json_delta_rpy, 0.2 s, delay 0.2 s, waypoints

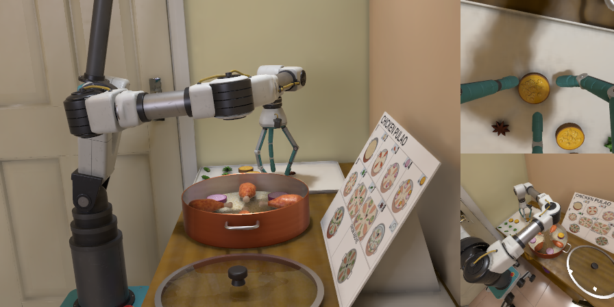R 574 72 44, 0 0 -100, -94 35 0, 59, tips 0 -36 200, 31 18 200, -31 18 200. Base. Camera 563 -1601 549, -7 96 -25, 100 6 -7

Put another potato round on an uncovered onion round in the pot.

{"arm": {"position": {"x": -0.7, "y": 0.5, "z": -19.3}, "rotation": {"roll": 0.4, "pitch": 0.2, "yaw": 0.2}, "grip": 0.37, "thumb": {"thumb_x": 0.0, "thumb_y": -3.0, "thumb_z": 0.0}, "index": {"index_x": 3.0, "index_y": 1.0, "index_z": 0.0}, "middle": {"middle_x": -3.0, "middle_y": 1.0, "middle_z": 0.0}}, "base": {"forward": 0.0, "left": 0.7, "turn_left": 0.0}}
